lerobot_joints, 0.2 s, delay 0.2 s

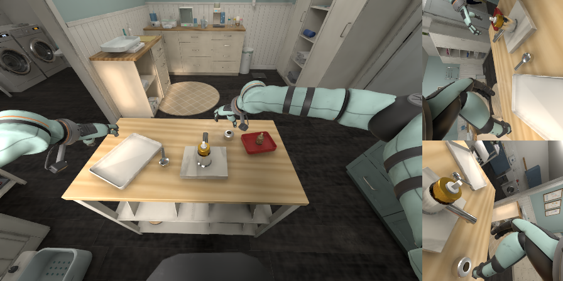R joints 96 51 -85 91 86 -48 18, 611 -70 971, 30 -15 -94, 50 87 2, 69, tips 12 -1 105, 18 80 106, 3 80 106. L joints 20 86 -5 124 80 -64 4, 491 360 1003, 43 38 -82, -66 75 1, 59, tips 13 -4 104, 18 -75 106, 3 -75 105. Torso joints 229. Camera 153 0 1352, 68 -1 -73, -1 -100 0
{"right_j1.pos": 95.6, "right_j2.pos": 50.6, "right_j3.pos": -84.8, "right_j4.pos": 90.8, "right_j5.pos": 86.4, "right_j6.pos": -48.2, "right_j7.pos": 17.5, "right_grip.pos": 85, "right_thumb_x.pos": 12.2, "right_thumb_y.pos": -1.3, "right_thumb_z.pos": 104.7, "right_index_x.pos": 17.9, "right_index_y.pos": 80.3, "right_index_z.pos": 105.7, "right_middle_x.pos": 3.4, "right_middle_y.pos": 79.6, "right_middle_z.pos": 105.7, "left_j1.pos": 19.8, "left_j2.pos": 85.7, "left_j3.pos": -5.3, "left_j4.pos": 124.2, "left_j5.pos": 80.5, "left_j6.pos": -64.4, "left_j7.pos": 4.2, "left_grip.pos": 73, "left_thumb_x.pos": 12.6, "left_thumb_y.pos": -3.6, "left_thumb_z.pos": 104.4, "left_index_x.pos": 17.9, "left_index_y.pos": -75.3, "left_index_z.pos": 105.6, "left_middle_x.pos": 3.1, "left_middle_y.pos": -75.2, "left_middle_z.pos": 105.1, "t1.pos": 228.7}

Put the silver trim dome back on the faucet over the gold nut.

{"right_j1.pos": 83.9, "right_j2.pos": 50.5, "right_j3.pos": -82.5, "right_j4.pos": 82.3, "right_j5.pos": 92.4, "right_j6.pos": -30.9, "right_j7.pos": -32.4, "right_grip.pos": 86, "right_thumb_x.pos": 12.3, "right_thumb_y.pos": -0.8, "right_thumb_z.pos": 104.8, "right_index_x.pos": 17.8, "right_index_y.pos": 80.5, "right_index_z.pos": 105.7, "right_middle_x.pos": 3.4, "right_middle_y.pos": 80.4, "right_middle_z.pos": 105.7, "left_j1.pos": 19.7, "left_j2.pos": 85.9, "left_j3.pos": -5.2, "left_j4.pos": 124.2, "left_j5.pos": 80.6, "left_j6.pos": -64.3, "left_j7.pos": 4.3, "left_grip.pos": 74, "left_thumb_x.pos": 12.7, "left_thumb_y.pos": -4.1, "left_thumb_z.pos": 104.4, "left_index_x.pos": 17.9, "left_index_y.pos": -75.5, "left_index_z.pos": 105.6, "left_middle_x.pos": 3.2, "left_middle_y.pos": -75.4, "left_middle_z.pos": 105.1, "t1.pos": 228.3}
